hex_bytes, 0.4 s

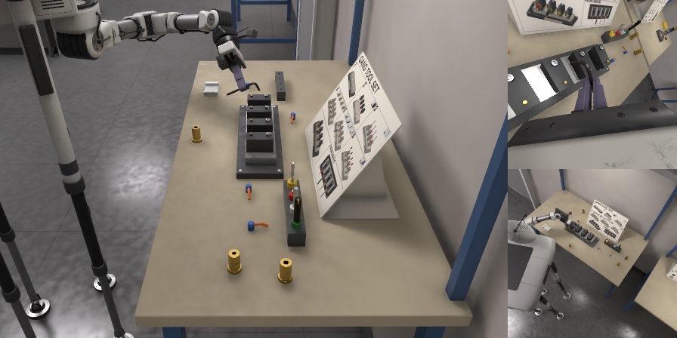R -37 580 1248, 31 64 -71, -24 -67 -71, 5. Base. Camera 1610, 0 57 82, 100 0 0

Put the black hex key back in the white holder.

5FB4A7455AC3775D9DFFF800800800
